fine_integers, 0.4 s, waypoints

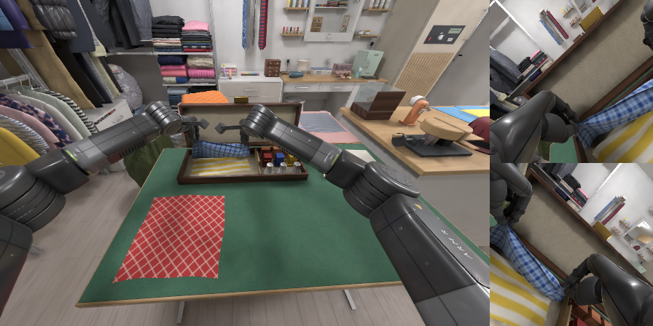R 723 -36 919, 29 0 -96, 95 11 29, 0, tips 14 40 125, 24 48 125, 6 52 125, -10 43 56, -22 42 51. L 754 167 918, 29 0 -96, -95 11 -29, 0, tips 15 -39 125, 23 -52 126, 2 -47 125, -10 -43 56, -22 -42 51. Base. Head -3 30. Camera 172 -4 1269, 77 -4 -64, -5 -100 1
72272,-3630,91858,19402,21659,2861,0,1398,3981,12487,2443,4787,12497,626,5157,12456,-1006,4261,5609,-2184,4189,5067,75384,16657,91806,-19426,21609,-2942,0,1487,-3912,12491,2263,-5158,12570,249,-4723,12506,-972,-4313,5594,-2174,-4223,5112,0,0,0,-508,5239

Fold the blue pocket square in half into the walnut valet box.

73890,-3685,91396,19393,21652,2874,40,1742,6258,11582,2017,3727,12038,544,4317,12024,-1019,4285,5599,-2146,4190,5056,75090,16629,91717,-19427,21611,-2939,0,1743,-6227,11543,2052,-4110,12145,539,-3766,11931,-982,-4334,5567,-2141,-4222,5112,4,9,-1,-504,5239
